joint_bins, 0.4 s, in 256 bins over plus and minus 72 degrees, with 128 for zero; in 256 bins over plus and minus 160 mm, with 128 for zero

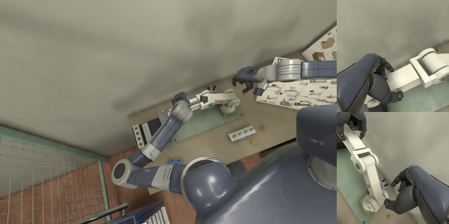R joints 59 86 -88 129 61 -68 48, 403 -129 363, 0 0 -100, 91 42 0, 21, tips 15 22 124, 15 72 126, 7 43 74, -10 40 66, -22 39 60. L joints 59 64 -96 120 37 -68 68, 450 118 289, 0 -25 -97, -100 1 0, 36, tips 16 -12 124, 15 -81 126, 7 -44 72, -10 -40 63, -21 -40 56. Torso joints 708. Base. Camera 98 245 1065, 41 -3 -91, -34 -93 -13

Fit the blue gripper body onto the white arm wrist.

128 128 128 128 128 128 128 56 128 128 128 128 128 128 128 128 128 128 128 128 128 128 128 127 132 135 130 135 123 128 92 128 127 128 128 128 128 128 128 128 128 128 129 128 128 129 128 128 128 128
